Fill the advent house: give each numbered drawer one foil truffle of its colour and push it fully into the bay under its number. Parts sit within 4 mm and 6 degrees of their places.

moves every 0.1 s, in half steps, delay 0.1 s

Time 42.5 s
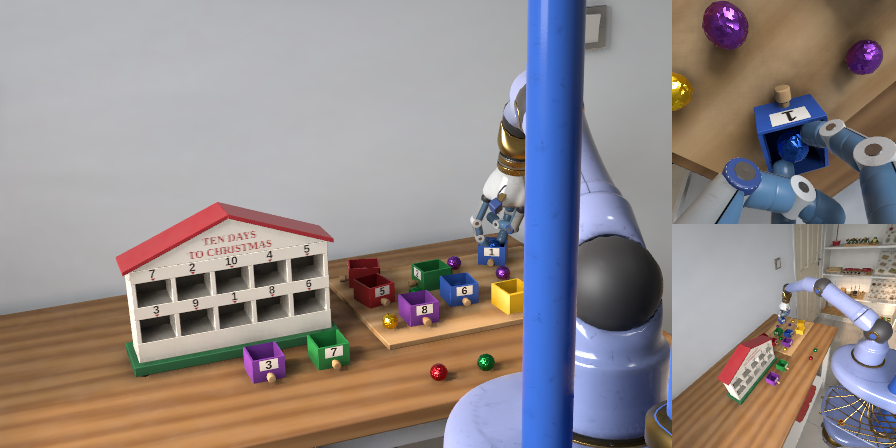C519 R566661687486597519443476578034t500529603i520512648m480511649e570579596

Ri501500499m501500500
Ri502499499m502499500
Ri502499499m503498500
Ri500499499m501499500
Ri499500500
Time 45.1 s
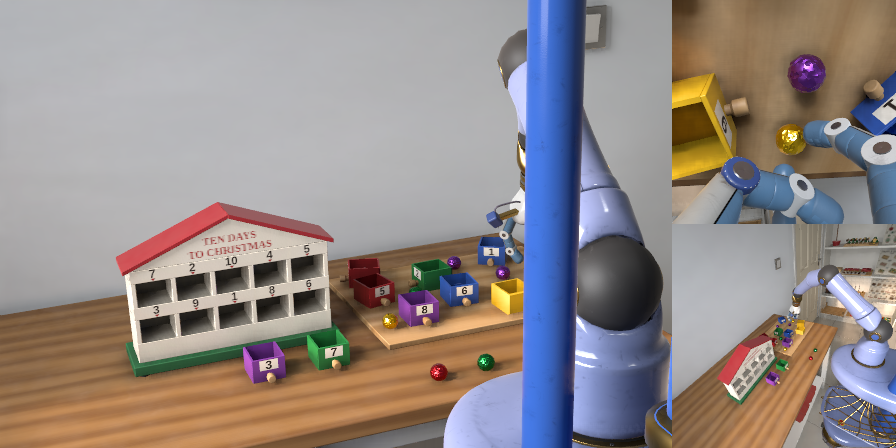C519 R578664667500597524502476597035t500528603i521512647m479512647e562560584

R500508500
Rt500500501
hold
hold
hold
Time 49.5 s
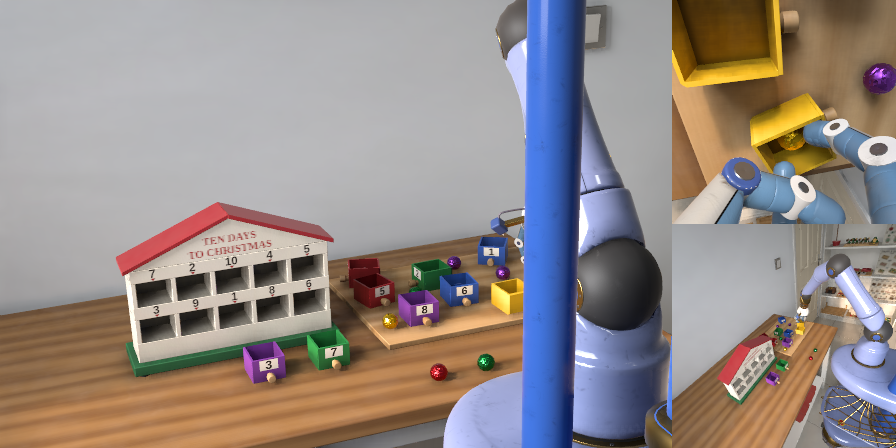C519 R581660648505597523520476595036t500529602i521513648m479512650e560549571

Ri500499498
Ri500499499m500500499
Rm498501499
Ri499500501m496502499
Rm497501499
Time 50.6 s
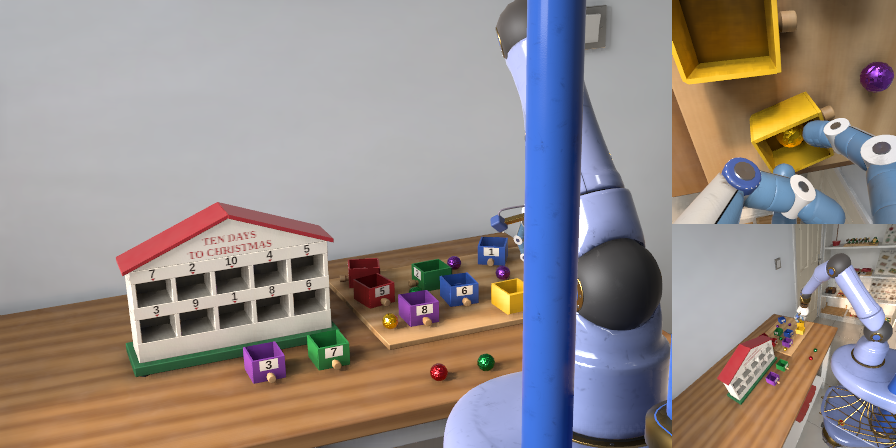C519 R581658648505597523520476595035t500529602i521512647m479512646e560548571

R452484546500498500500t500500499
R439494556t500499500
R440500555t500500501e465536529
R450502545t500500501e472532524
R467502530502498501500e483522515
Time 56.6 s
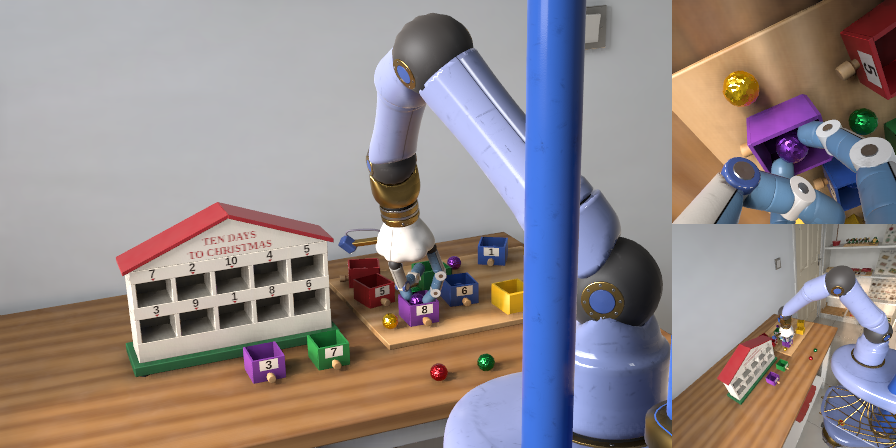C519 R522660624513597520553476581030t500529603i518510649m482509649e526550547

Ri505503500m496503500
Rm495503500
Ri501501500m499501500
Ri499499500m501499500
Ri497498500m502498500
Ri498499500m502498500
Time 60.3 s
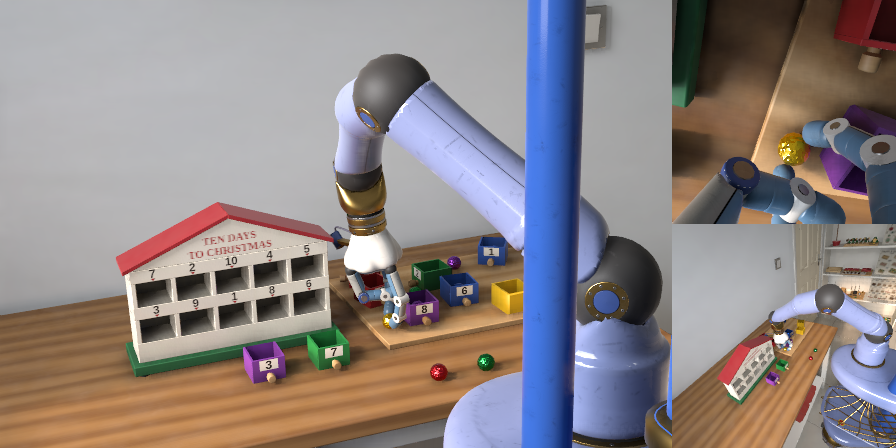C519 R510665618513599502598487515036t500529602i521512647m479512647e513561548

R500500500
hold
Ri498498500m502498500
Ri498498500m502498500
hold
Ri497499500m503499500
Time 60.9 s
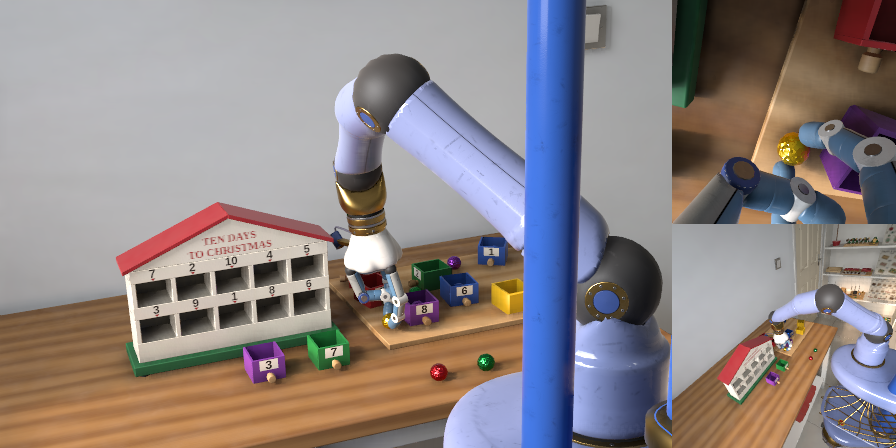C519 R510665618513599502598487515031t500529602i519510648m481511648e513561548

hold
Ri497500500m503500500
hold
Ri496500500m504500500
hold
R500498500
R500486500t500500501i497500500m502500500
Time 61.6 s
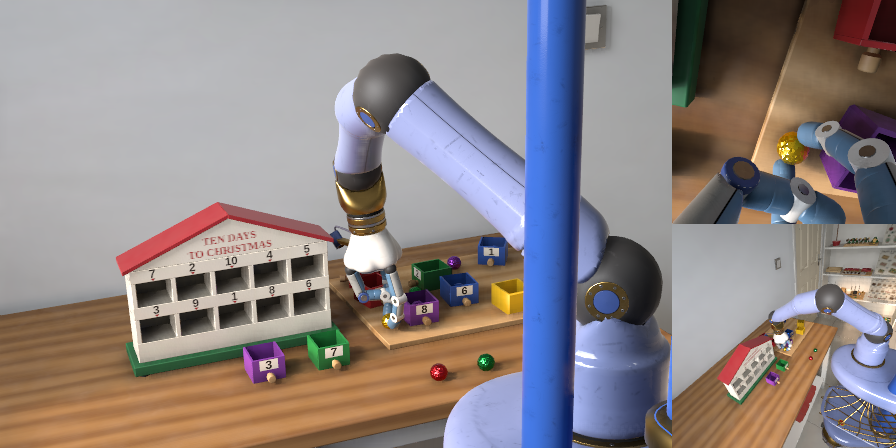C519 R510665618513599502598487515030t500529602i518510649m482510649e513561548

R503468500
R513444503500494500500t500499500
R530430508500486500500t500499500
R563444516500468500500m503499499
R596468526500452500500
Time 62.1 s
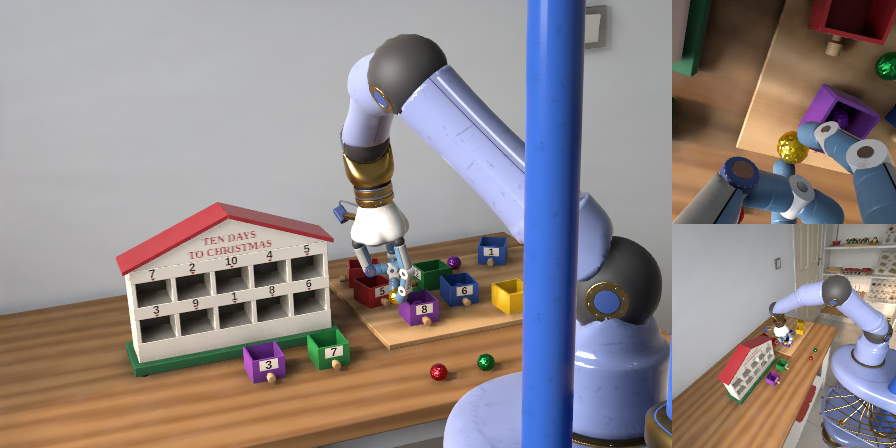C519 R514653619512599503597487523030t500528602i517510650m482511650e518555545

R615484531498444499500
R618490530500442500500
R620498531500440500500
R620504531501442498500
R610510531501446498500
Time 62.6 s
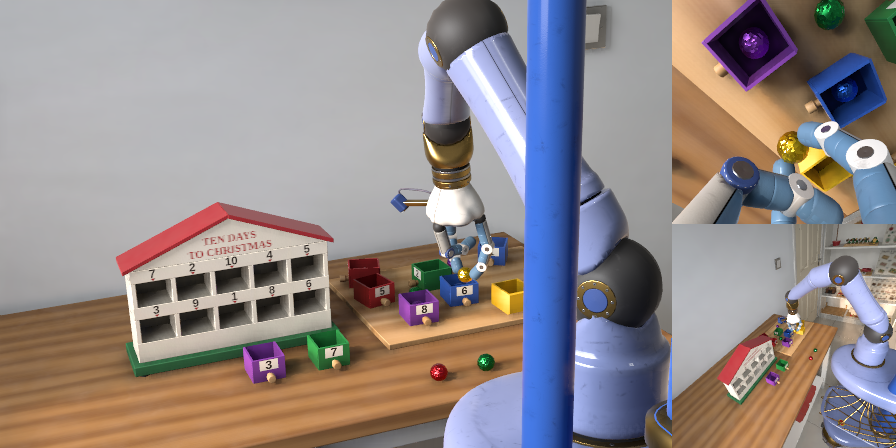C519 R545650627509599509572488568030t500528603i517510650m482511650e536545551

R592512525500454500500
R565518517500468500500
R535522510501482498500
R512516504
hold
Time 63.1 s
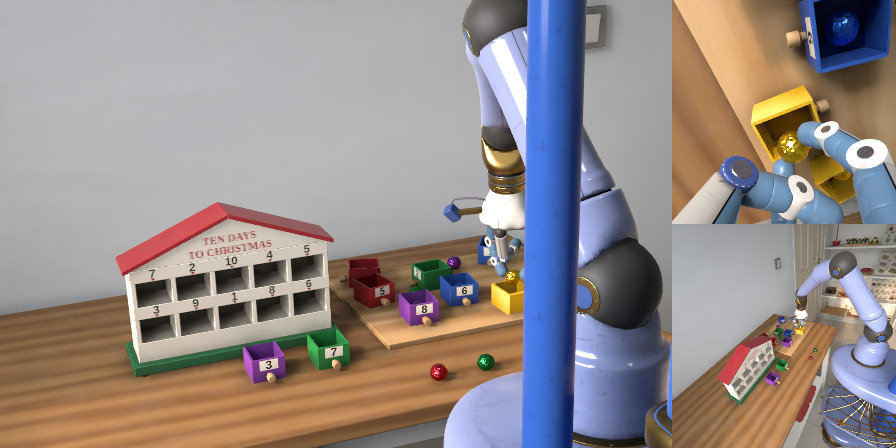C519 R563654632506599511548487587030t500528603i517510650m482511650e548544559

hold
hold
R500510497t500501500
R498522496
R498524499e490512510
R500520500e490510510
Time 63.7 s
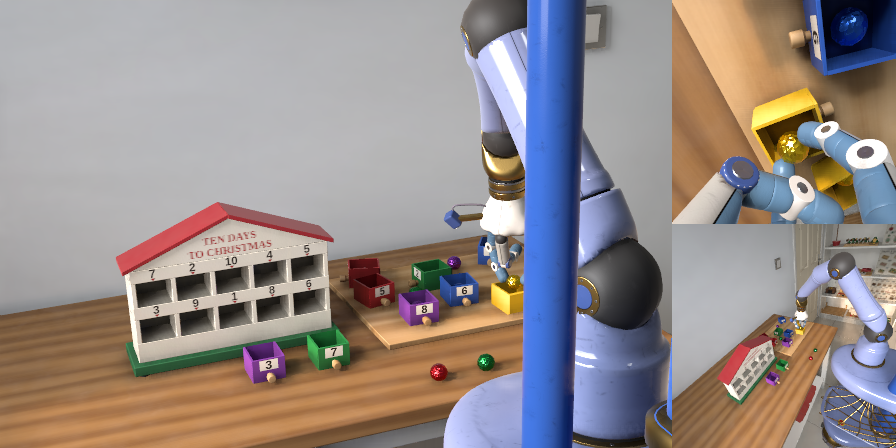C519 R563657632507599511548487587030t500528603i517510650m482511650e547545561

R500512500
hold
hold
hold
Ri503502500m496502499
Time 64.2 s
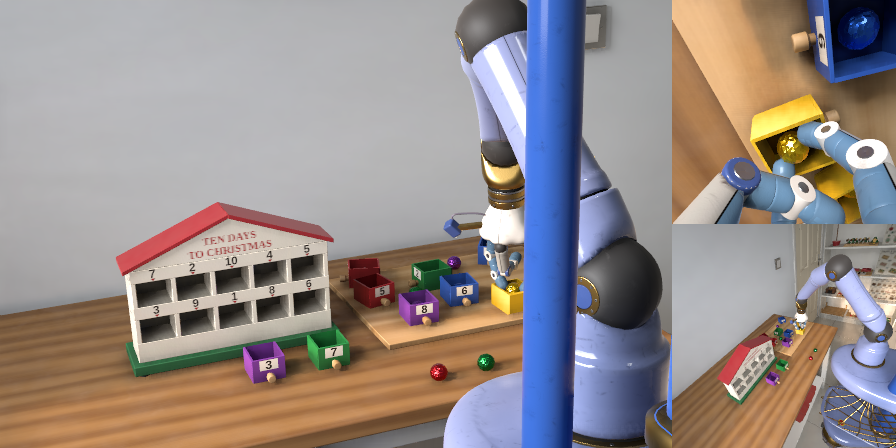C519 R563660632507599511548487587031t500529603i517510650m482511650e546546562

Ri505503500
Rm497502499
Ri501501500m497502499
Ri499499501m497502499
Ri497498500m496502499
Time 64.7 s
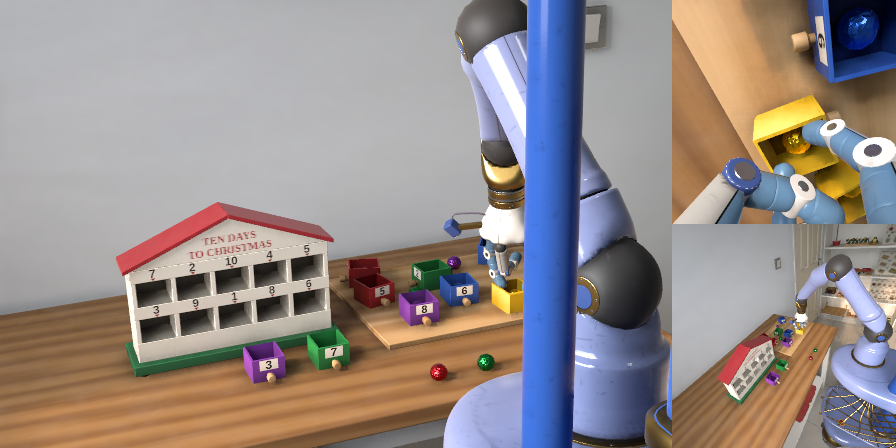C519 R563660632507599511548487587036t500529603i521512650m478513648e546546562

Ri498498501
Ri499499500m499500499
Rm502499499
Rm503498500
Ri501500500
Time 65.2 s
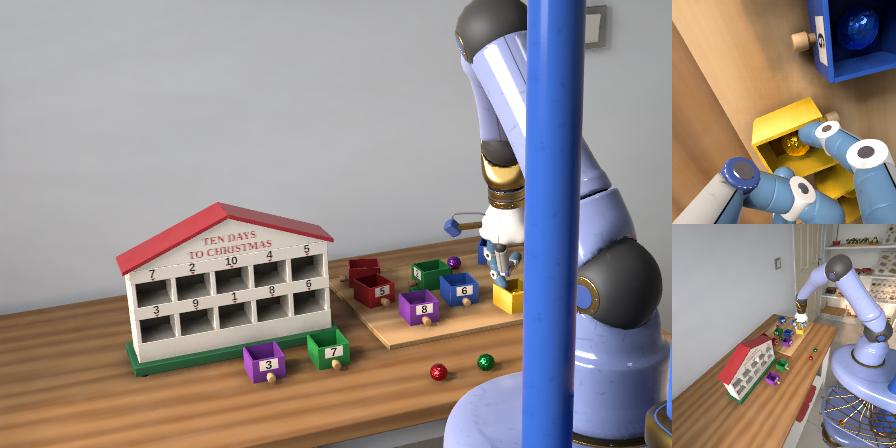C519 R563660632507599511548487587035t500529603i518511650m477513646e546546562

hold
R500498500t500500499
R500484500500500503500
R504472501504496508500
R516484505513486523500t500500501i502501500
R527504508523474535500i502502500
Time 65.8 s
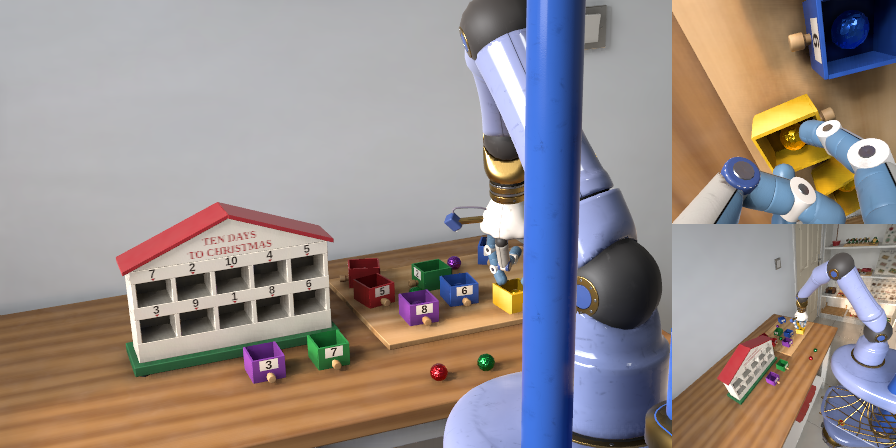C519 R563657632504599513547487587034t500529602i519511650m479512647e548545561

R534516511533470543500i502502500
R534520511535470542500t500500499i503502499
R530516510528478532500m498501501
R520512507521484521500i504500500m494503502
R508508503511492511500i505497499m494503502
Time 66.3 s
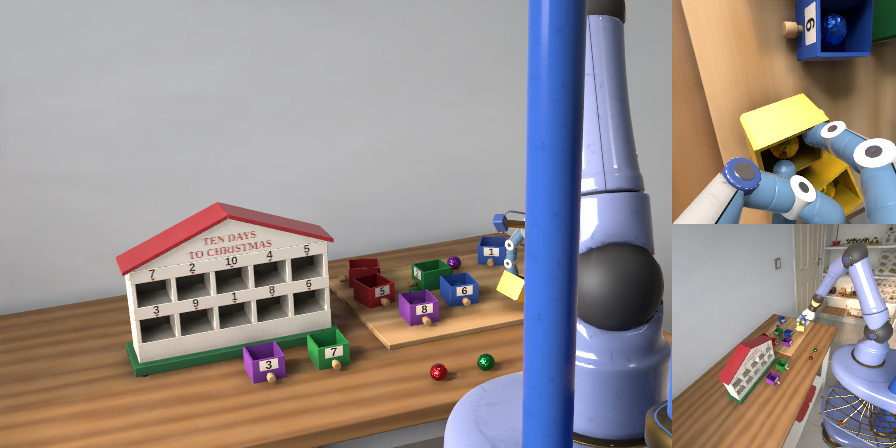C519 R570659635468589533532477592031t500529602i520514649m484510645e575542563

Rt500500501i505497499m493502502
Rm492500502
Ri504499499
R500504500t500500499m492499502
R500512500
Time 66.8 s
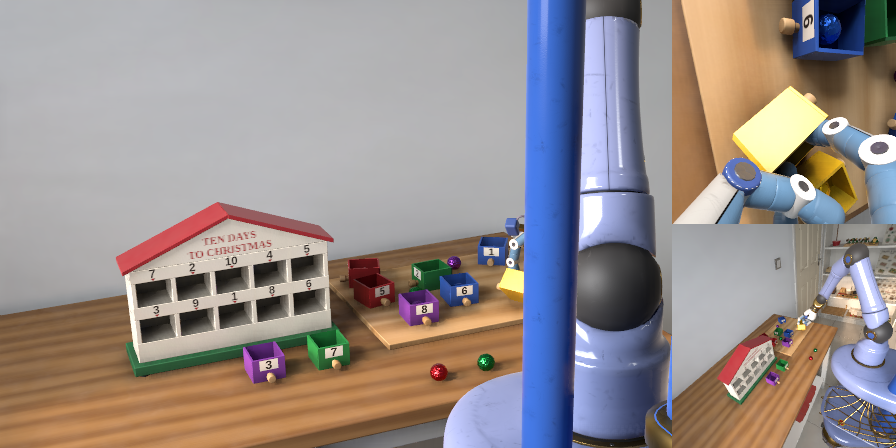C519 R571660635463586536530474592034t500529603i522512647m482512646e579542564

R500520500
R498524499t500500501m495500502
R496526499t500499502i503498500m492499502
R493524500t500498504m492499502
R493522500t500496507m492499502
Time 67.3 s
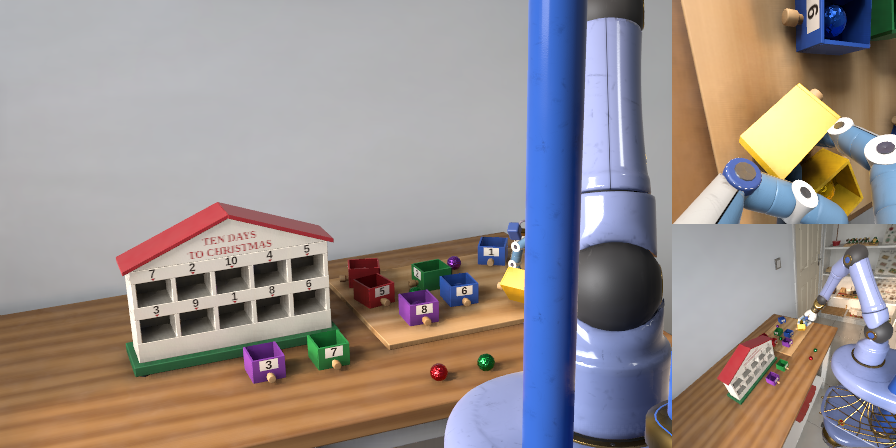C519 R572662636463585537530473591034t500530599i523514647m487514644e580543565

R491522498t500497508m492499502
R491520495m492499503
R489518494
hold
R490516497
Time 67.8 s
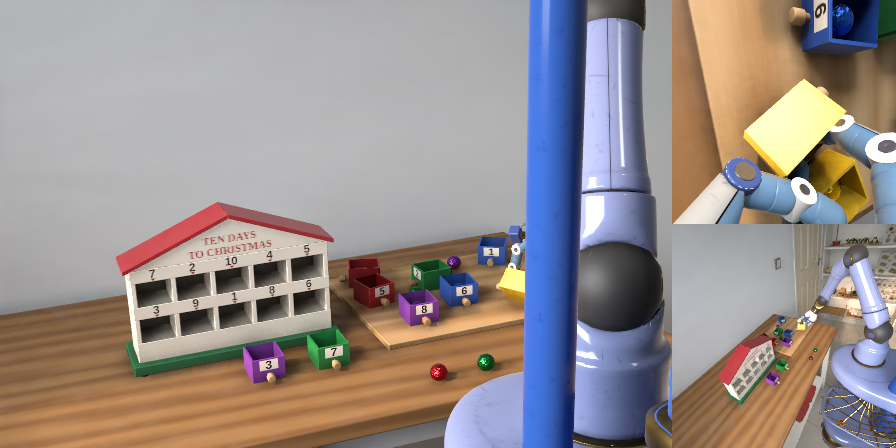C519 R572663635463585537530473592033t500529602i525513647m493516641e581543565

Rt500499501i501498500m492499503
R490512500
R492508504t500498502m492499503
R494496508t500497502i502498500
R497484508
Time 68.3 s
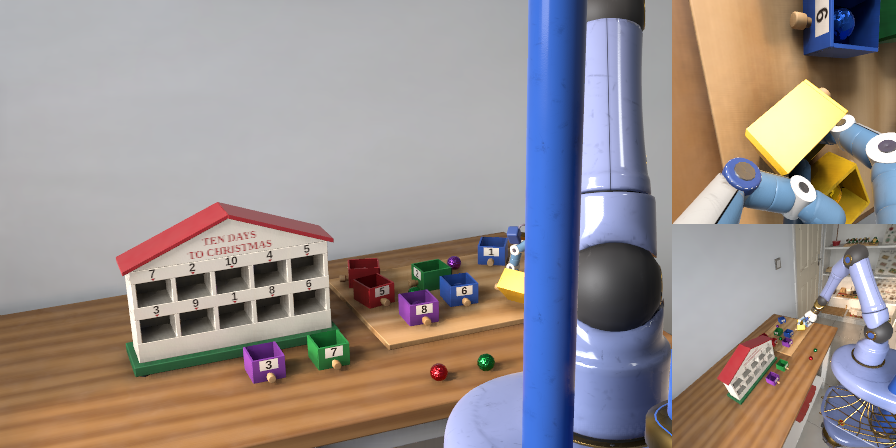C519 R571663635463585537530473592033t500528602i525513647m494516640e580543565

R499486504i502499500m492499503
Rt500502499m493499502
Rm495498502
Rm495497502
Rm495498502
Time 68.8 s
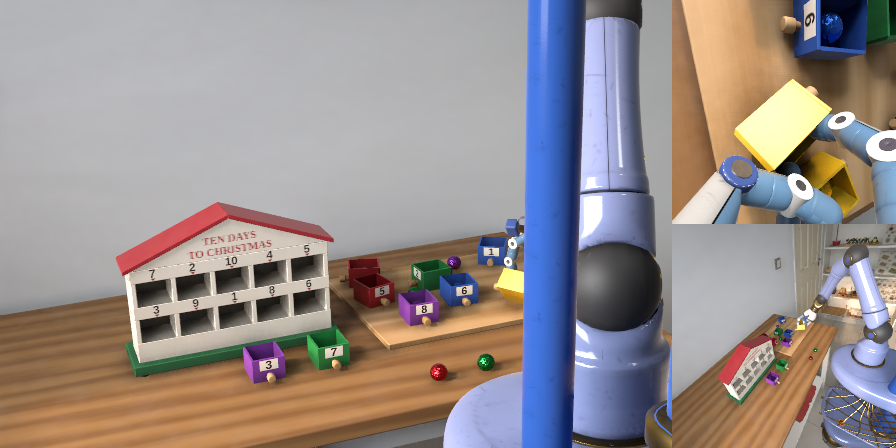C519 R571661635463586536530474592036t500528602i527512647m484513643e580543564

R500500500t500500499i502499500m494498502
R497498500494498498500m493499502
R496492502484496495500t500500501m492499502
R494484505467496490500m492499502
R491478508451494482500m492499502
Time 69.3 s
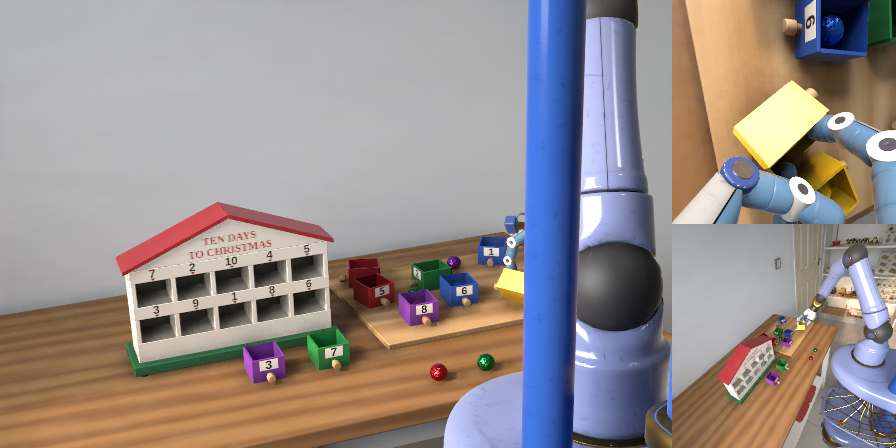C519 R570660636464588531528479594036t500528602i526511646m481511645e578543565

R494476508447494480500m500502501
R498480506456496481500t500500499
R498488503473496489500
R497496500488498496500
hold
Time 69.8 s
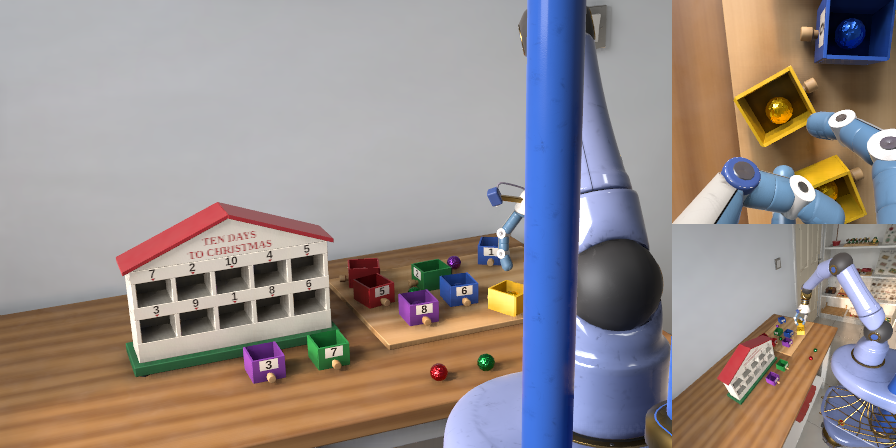C519 R569655636475597495523511597040t500528602i528511647m478513646e567549573

Rt500500501
hold
hold
R498496499501508496500t500500499
R496492495503518492500
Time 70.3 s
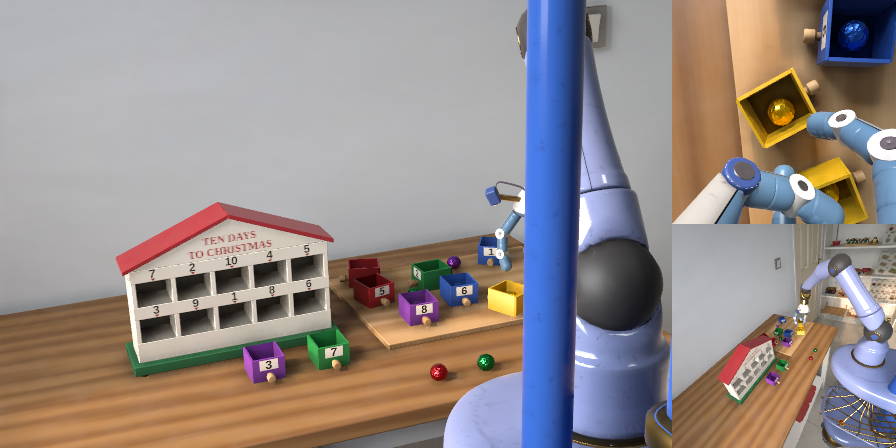C519 R569655636476597493523512597040t500528603i528511647m478513646e567550574

R491488488507532488500
R487486485511546483500t500500501e461470450
R483488479516560479500t500500501
R481492478521570479500
R481500475526572482500
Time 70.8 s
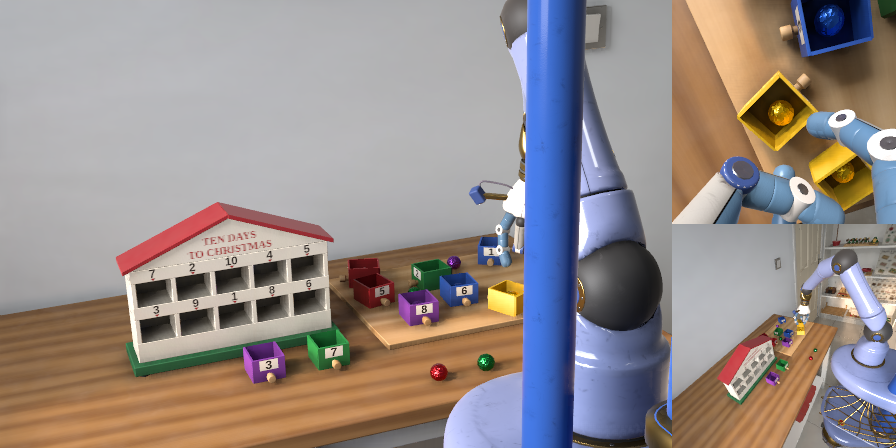C519 R567652633488599507555500583040t500528603i528511647m478513646e559543563

R481510475528572486500t500500499
R481520475531572489500
R481528478533568493500
R483532479534560496500t500500501
R486532482531550499500t500500501
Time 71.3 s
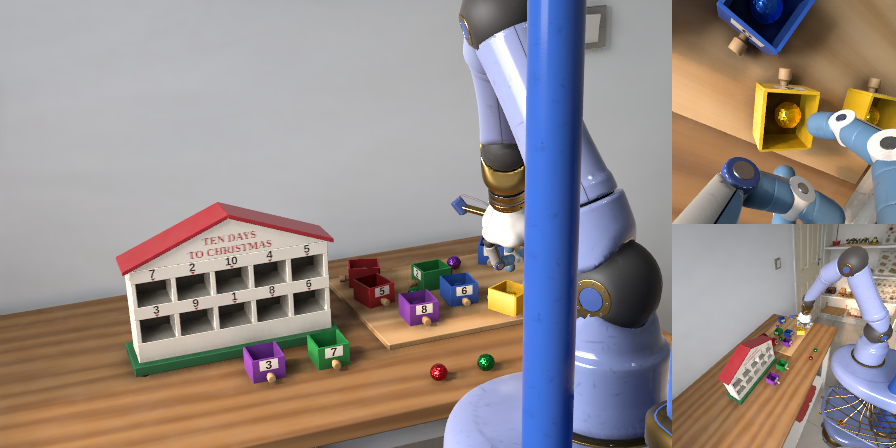C519 R563655628513593533593477529040t500528602i529511647m478513646e544540549

R490524487526536500500
R496518492517522498500
R498510496508510499500t500500499
R498502499503504500500
R500500500
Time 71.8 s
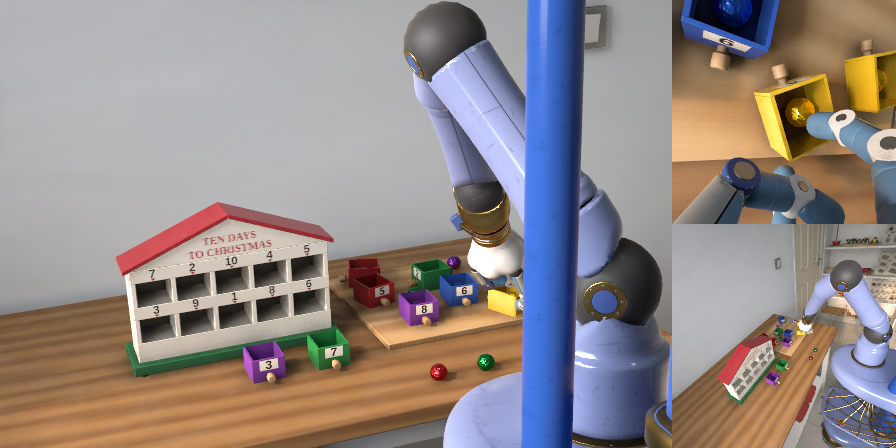C519 R561661625525586545596474496040t500528602i529511647m478513646e529546544

Rt500500501
Rt500500501
hold
R501504498
R501512496t500500499
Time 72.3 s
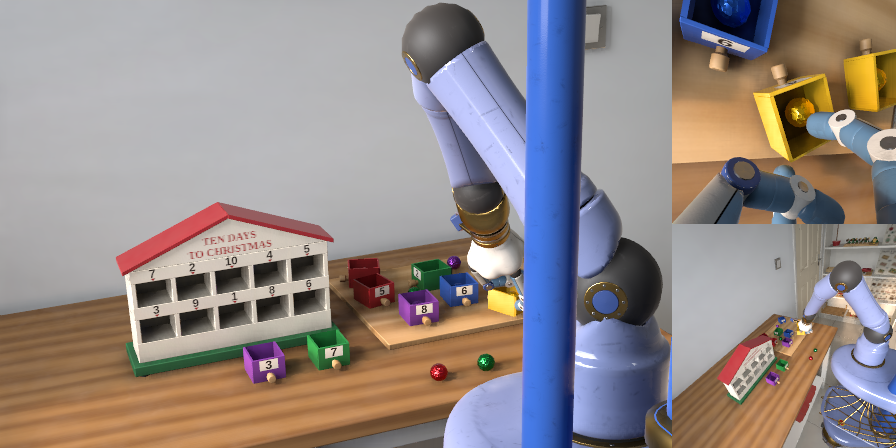C519 R561661625525585545596474495040t500528603i529511647m478513646e528547544

R499518494
R500518497
R501514498
Rt500500501
R502502501
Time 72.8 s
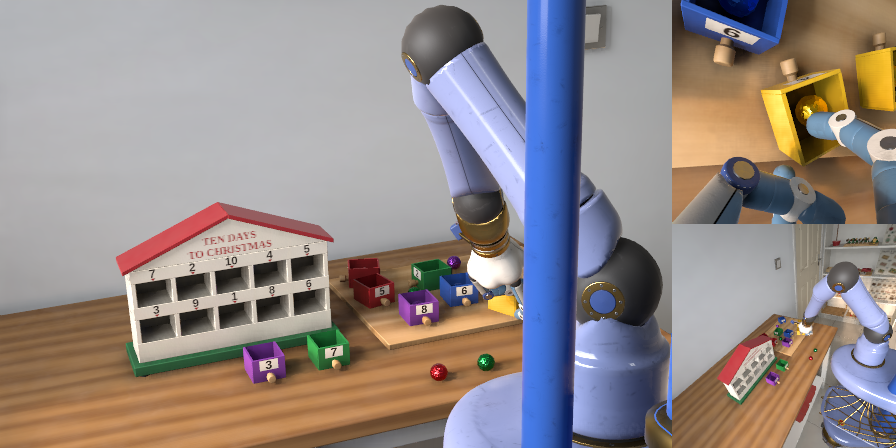C519 R561665624525585545596474495040t500529602i529511647m478513646e529548547

R499500504
R501500506t500500499
R501500506
R502500504i501500500
Rt500500501
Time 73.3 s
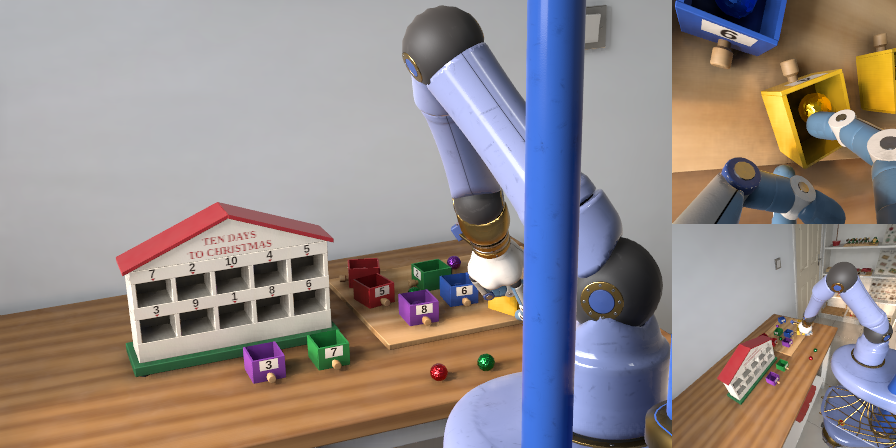C519 R561665625525585545596474495040t500529602i529511647m478513646e529548548

R500498500m501499500
R498496499
R498488496
R500478493t500500499
R500478493
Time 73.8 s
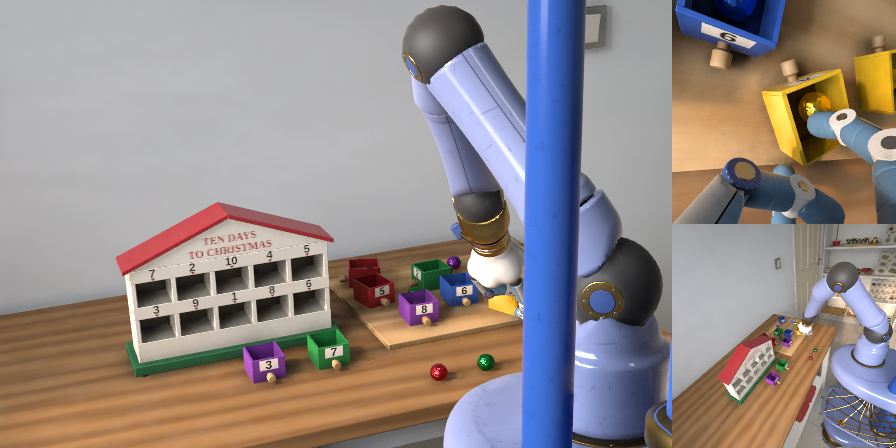C519 R561664625525585545596474495040t500529603i529511647m479512646e529548547

hold
hold
Rt500500501m499500500
hold
R502494501497494500500
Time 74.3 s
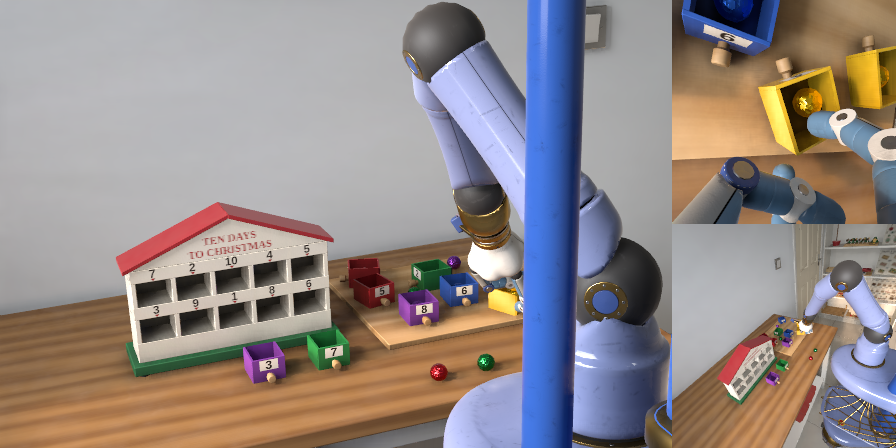C519 R561661624525585545596474495040t500529602i529511647m479512646e529547544

R505484506494484501500t500500499
R511474511492468501500
R516462515488450503500
R520460520488438503500t500500501e634454512
R521468521492432504500e626470514
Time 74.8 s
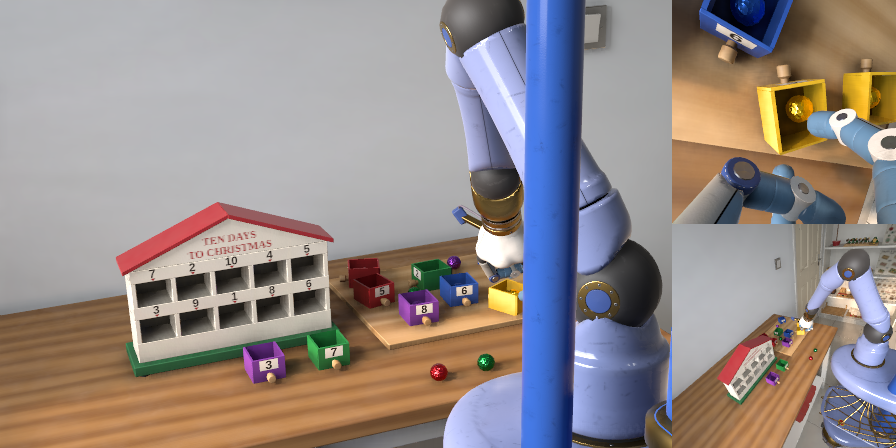C519 R562656626514589544595475519040t500529602i529511647m478512646e544539546

R519478522494432505500e605484518
R519490522498432506500e586496526
R519504522502432507500t500500499e574506535
R519518522507432508500e571516545
R519532522511434509500e576526556
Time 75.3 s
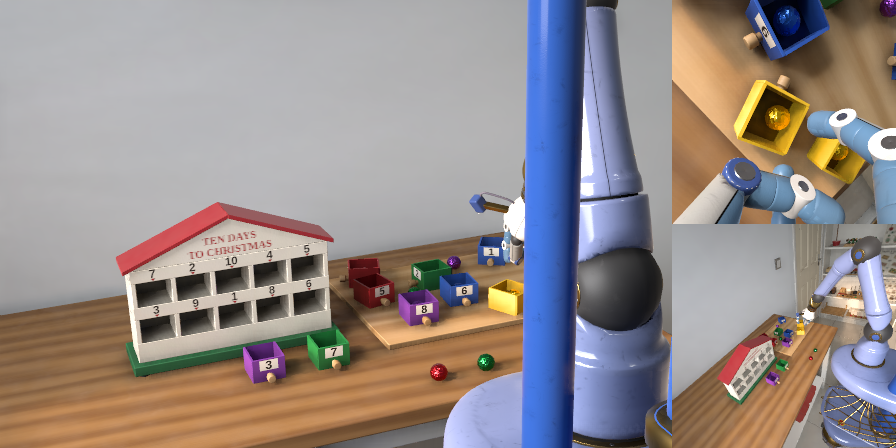C519 R567653632486591540567479571040t500529602i529511647m478512646e569536551

R517538521513442510500
R513532515511458509500t500500501
R508522509508474506500
R503512502503488502500
Rt500500499
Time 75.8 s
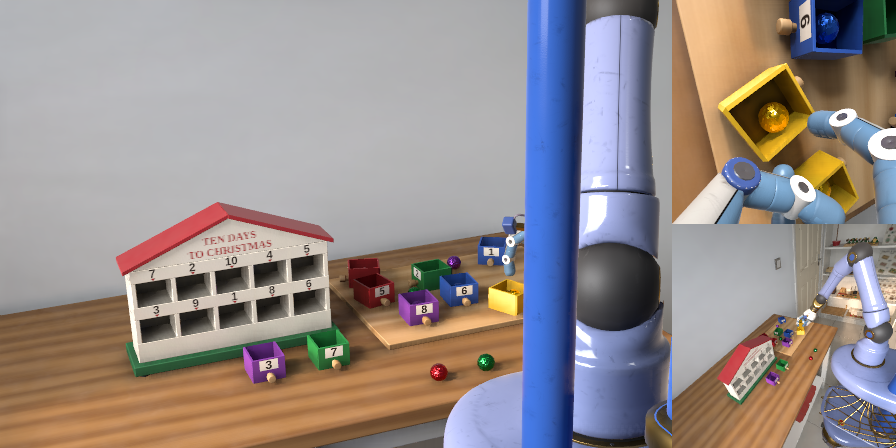C519 R570660636463586536531474592040t500529603i529511647m478512646e584542563

hold
hold
Rt500500501
hold
R503506500
R508514499
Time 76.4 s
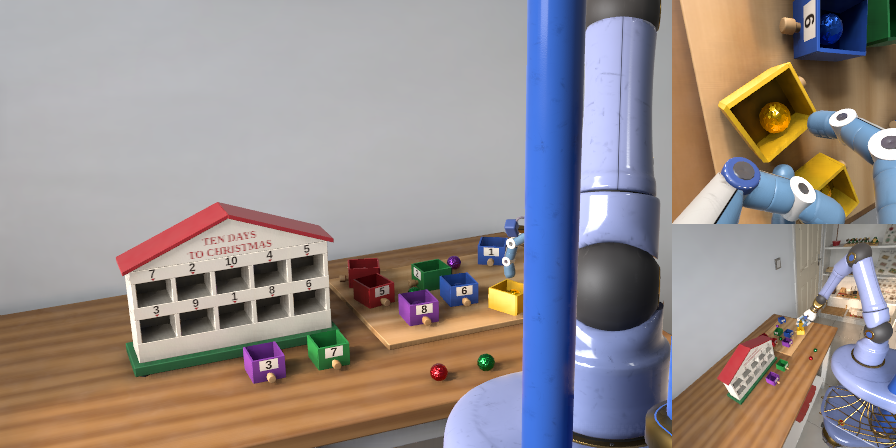C519 R570661636463586536529474592040t500529603i529511647m478512646e585543563

R506518499t500500499
R503518500
R500516500i499499500
hold
R496514499
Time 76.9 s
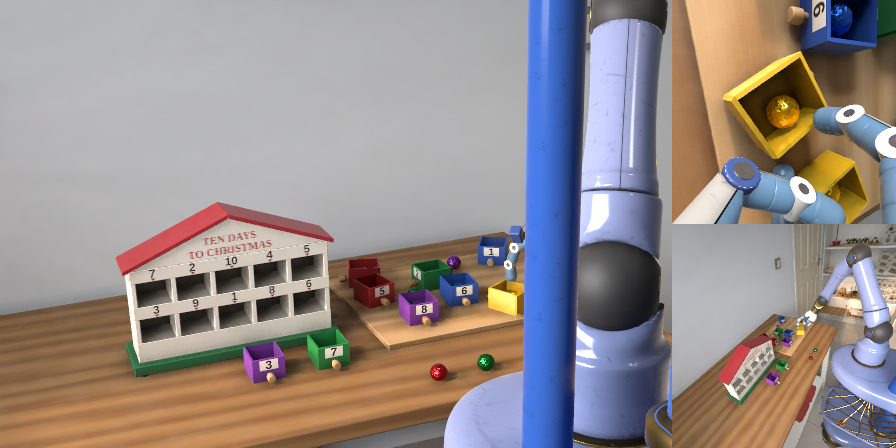C519 R572663635462585537530474592044t500529602i534512646m478512646e587544565

R495512496t500500501
R495512496
R495512496t500500499i498498500
R495512496
Rt500499500
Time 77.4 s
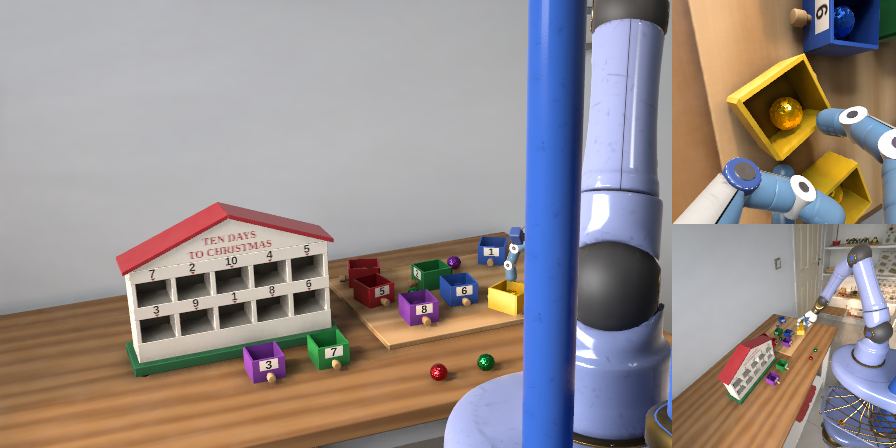C519 R572663635462585537530473592045t500529602i534515646m478512646e588544565

R496508499
R496504502t500500501
R498494506i498498500
R501484506
R500484503t500500499
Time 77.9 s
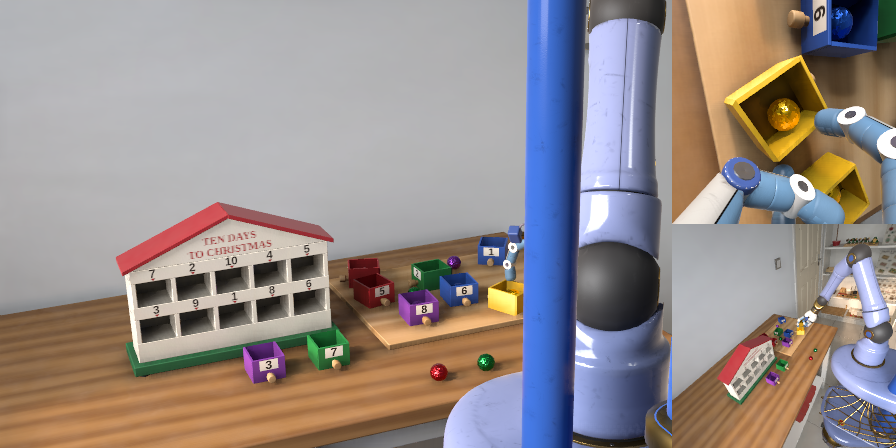C519 R571663635462585536530474592043t500528602i533514646m478512646e587544564

hold
hold
Rt500500501
hold
R502508501
R502518501
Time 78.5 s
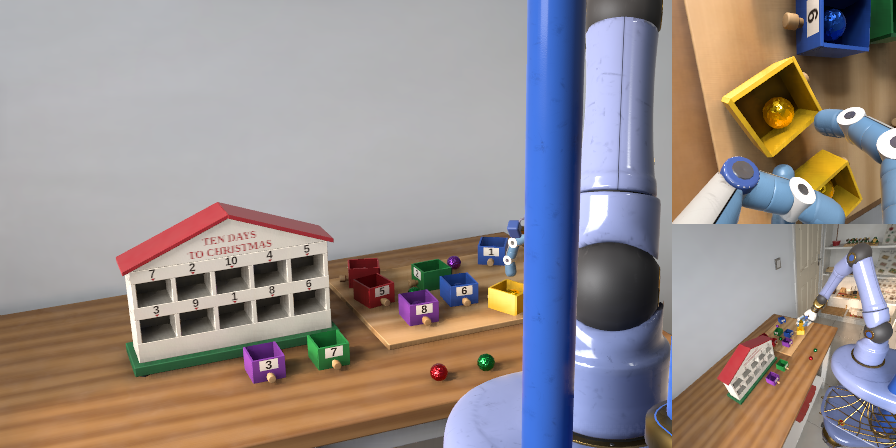C519 R571661635463586536529474592043t500529602i533514646m478512646e585543563

R502520501t500500499
R501518498
R498516499i499499500
R497514500t500500501
R497512500t500500501
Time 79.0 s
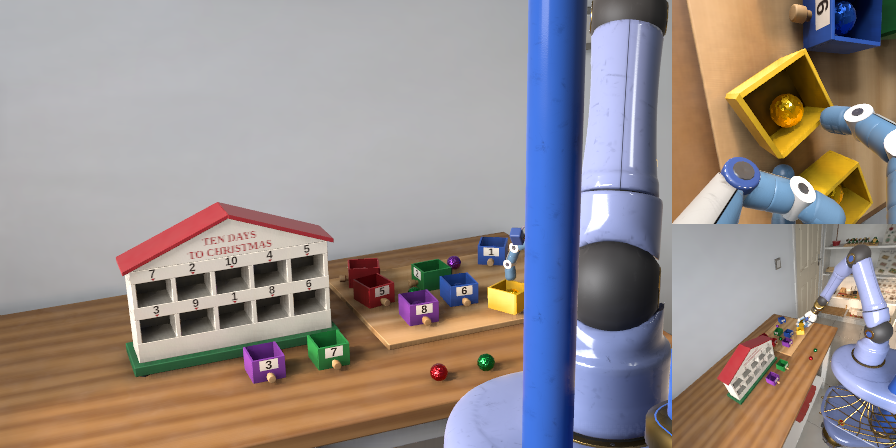C519 R572664635462585537530474592047t500529602i538517646m478512646e588544565

R498510496
R496510495
R496510495t500500499i496497500
R495510496
R495508496
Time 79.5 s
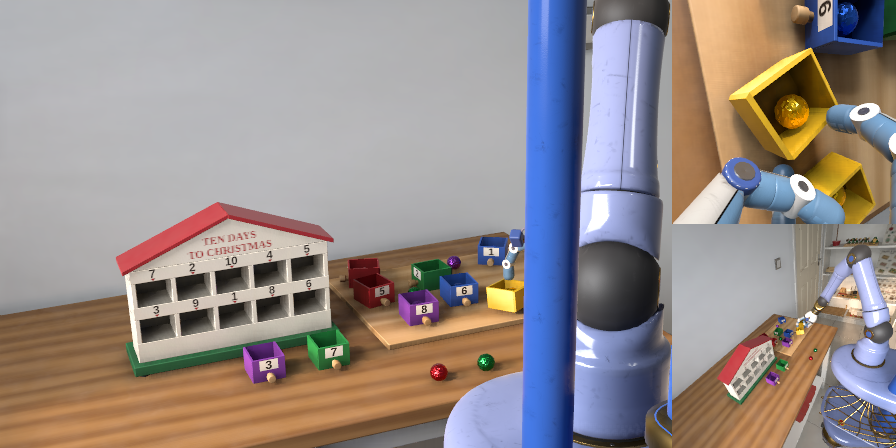C519 R572664635462585537530473592049t500529602i540520646m478512646e588544565

R496504499t500500501
R499500502t500500501
R499490504
R501480506i498498500
R502482504t500500499
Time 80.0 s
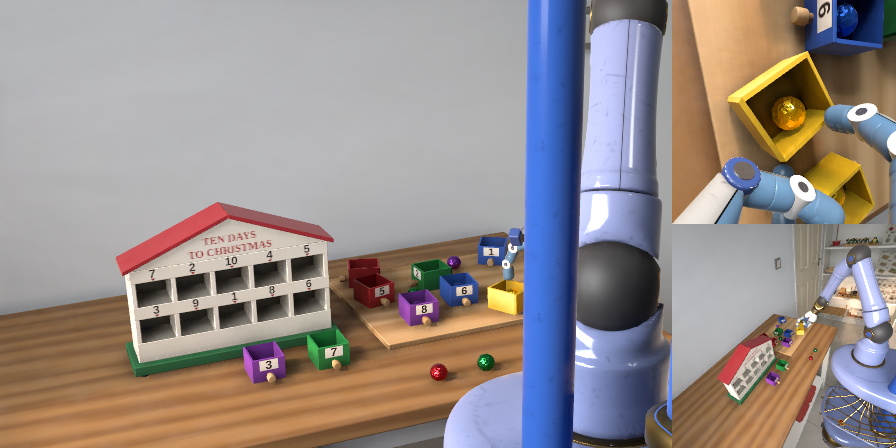C519 R571664635462585536530474592047t500529603i538517646m478512646e587544565

Ri500501500
hold
hold
Rt500500501
hold
hold
